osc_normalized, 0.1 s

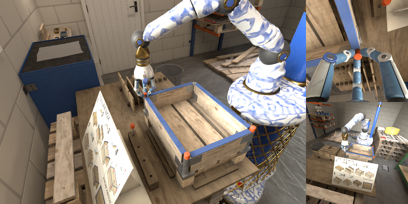R 588 -183 356, 0 2 -100, 71 -70 -1, 16, tips 0 -14 147, 15 9 147, -15 9 148. Base. Camera 798 475 823, -28 -75 -60, -92 38 -4

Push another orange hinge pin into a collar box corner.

[0.001, 0.000, 0.026, 0.000, 0.000, 0.000, 0.73, 0.000, -0.011, 0.000, 0.010, 0.010, 0.002, -0.012, 0.007, 0.002, 0.000, 0.000, 0.000]
